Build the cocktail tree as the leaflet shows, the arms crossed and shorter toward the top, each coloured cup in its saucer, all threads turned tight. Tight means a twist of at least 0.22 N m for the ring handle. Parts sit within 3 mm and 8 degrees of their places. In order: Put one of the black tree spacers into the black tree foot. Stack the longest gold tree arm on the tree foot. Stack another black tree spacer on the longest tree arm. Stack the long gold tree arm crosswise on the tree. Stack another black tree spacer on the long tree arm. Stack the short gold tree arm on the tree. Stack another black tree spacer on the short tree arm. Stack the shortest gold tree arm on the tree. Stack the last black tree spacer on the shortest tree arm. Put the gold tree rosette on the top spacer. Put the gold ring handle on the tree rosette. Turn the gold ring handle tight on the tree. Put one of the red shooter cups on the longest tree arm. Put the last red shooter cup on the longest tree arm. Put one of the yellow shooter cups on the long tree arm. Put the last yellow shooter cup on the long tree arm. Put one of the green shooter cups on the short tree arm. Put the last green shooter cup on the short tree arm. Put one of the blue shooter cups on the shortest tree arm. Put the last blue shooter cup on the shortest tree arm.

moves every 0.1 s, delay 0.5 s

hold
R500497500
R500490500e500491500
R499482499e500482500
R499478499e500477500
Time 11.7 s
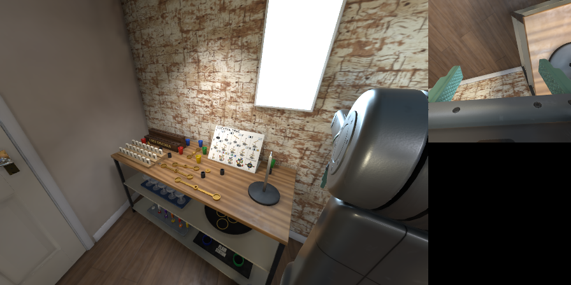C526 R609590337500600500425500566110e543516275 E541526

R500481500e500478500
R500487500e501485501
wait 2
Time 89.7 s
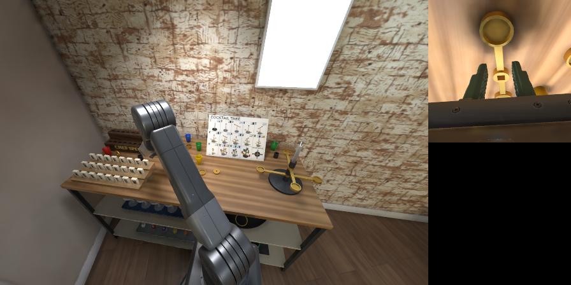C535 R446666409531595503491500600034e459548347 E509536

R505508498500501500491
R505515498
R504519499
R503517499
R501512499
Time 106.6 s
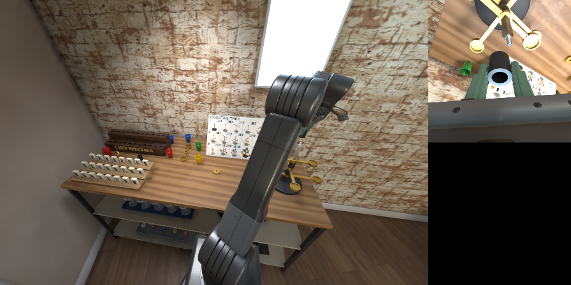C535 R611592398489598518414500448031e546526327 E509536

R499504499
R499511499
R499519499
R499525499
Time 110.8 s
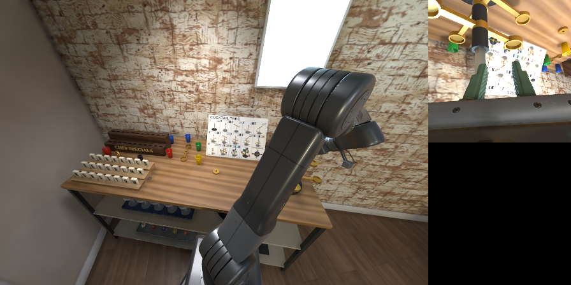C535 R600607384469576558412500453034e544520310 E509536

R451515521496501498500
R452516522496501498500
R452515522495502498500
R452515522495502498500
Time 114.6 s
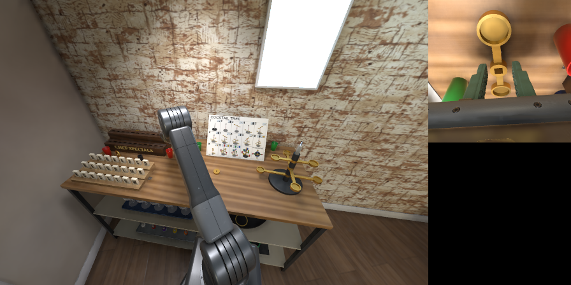C535 R448667455503595531400500508034e469559364 E509536

R501508499
R502515498
R502519498500501501500
R501516498
R501511498
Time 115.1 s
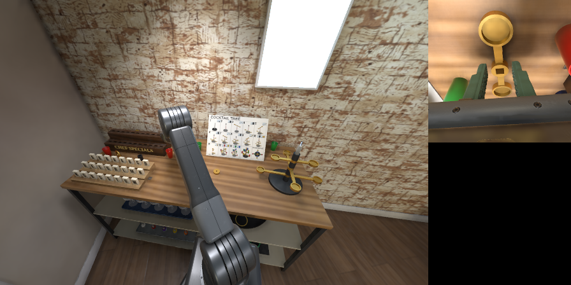C535 R449667454503595531400501508034e469559364 E509536

R501505498
hold
hold
R500499500500500500476
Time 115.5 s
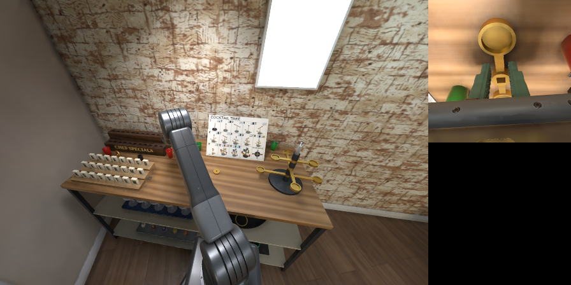C535 R449674454503595530400500509024e468562366 E509536

hold
hold
hold
hold
hold
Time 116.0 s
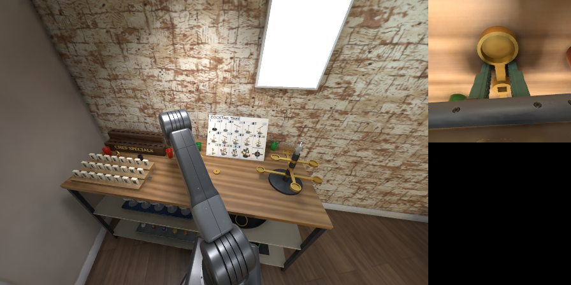C535 R449676454503595530400500509024e468563366 E509536

hold
hold
R501492498
R502485498501500500500
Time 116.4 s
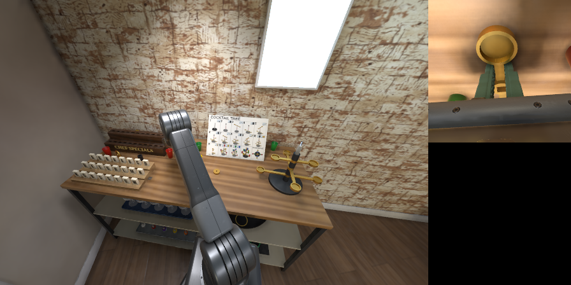C535 R449676454503595530400500509013e468563366 E509536

R504473494503500500500
R507464489505499500500
R513456483507498499500
R519456479507499499500
R526459475505499500500
R532463473503500500500
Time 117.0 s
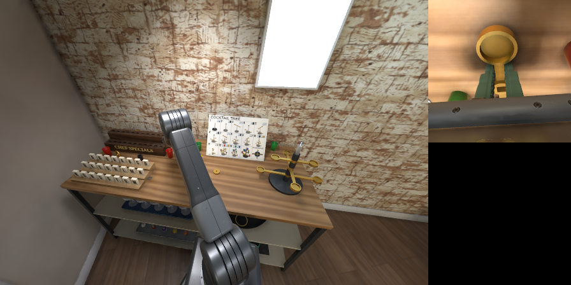C535 R450672453503595531400500509013e469559364 E509536

R536466473
R538469472
R541471472499501500500
R543473474499502500500
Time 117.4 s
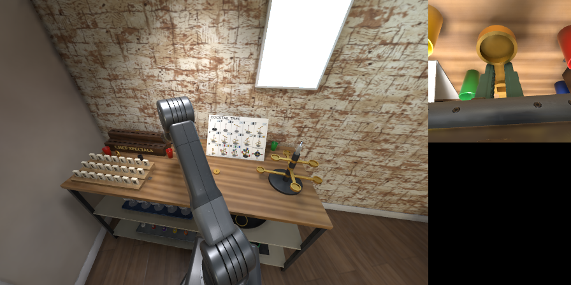C535 R456655446503592540400500507013e476542352 E509536

R545475475499503500500
R547477476499503499500
R549478478499503499500
R550480480499504500500
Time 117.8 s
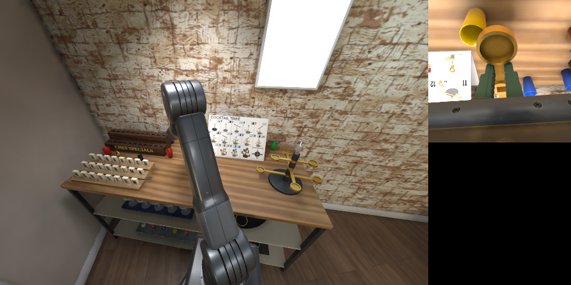C535 R473639433503591541400500507013e488529339 E509536

R550482481499505500500
R551483482499504500500
R551483482499504500500
R551483482499504500500
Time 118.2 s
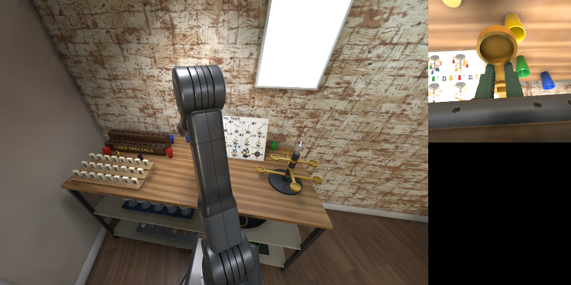C535 R490631424504592540401500511013e498521327 E509536

R551483483
R551483483499502499500
R551482483499502500500
R551482483499502500500
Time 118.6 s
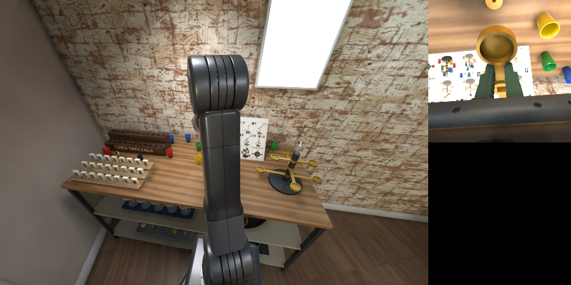C535 R512623417506592538401499517013e507517317 E509536

R551483483498502500500
R550483483
R550483484499501500500
R551482483499501500500
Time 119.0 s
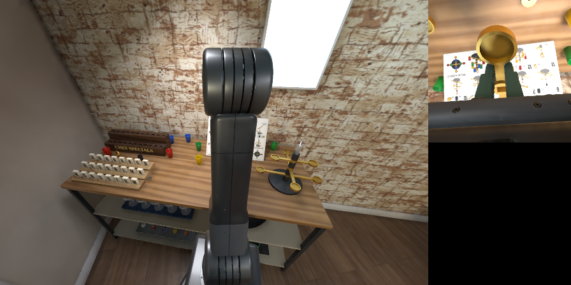C535 R534616409507593536402500521013e513515310 E509536

R551483483498501499500
R550483483498501499500
R550483483498501500500
R550483483
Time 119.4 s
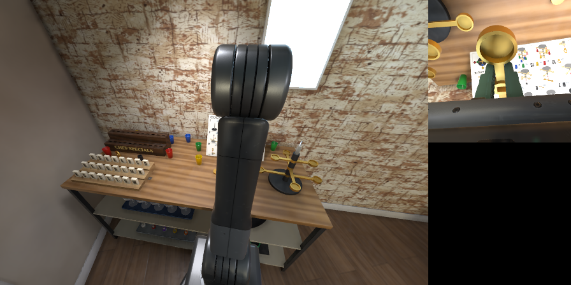C535 R556609402507594534403499522013e517514306 E509536

R546485485499501500500
R539487486499501500500
R527490490
R516493494499500499500
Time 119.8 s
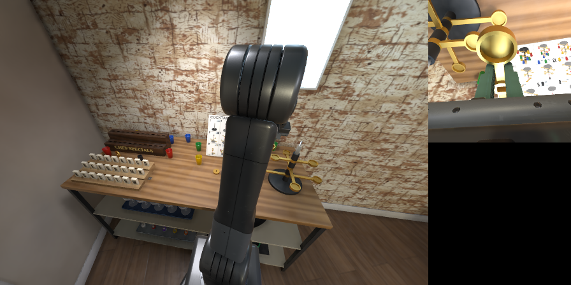C535 R577602395507595532403500524013e522515307 E509536

R506496497
hold
hold
hold
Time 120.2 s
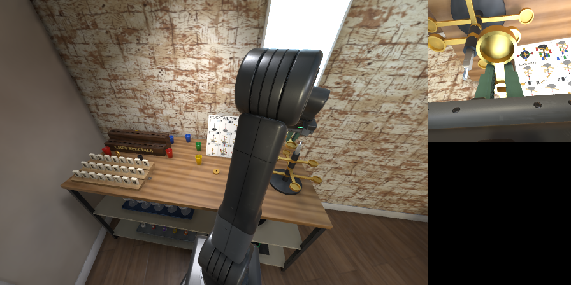C535 R596596389507595530403499525013e528516309 E509536

hold
R498499500
R497500500
hold
